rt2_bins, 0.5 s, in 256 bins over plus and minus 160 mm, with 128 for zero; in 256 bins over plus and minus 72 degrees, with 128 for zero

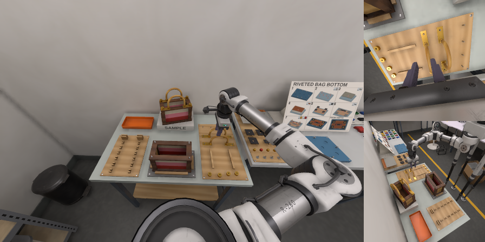R 714 -177 136, 0 1 -100, 100 1 0, 30. Base. Camera 252 3 658, 72 3 -70, 4 -100 0

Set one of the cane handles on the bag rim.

0 131 122 118 128 128 128 185 128 128 128
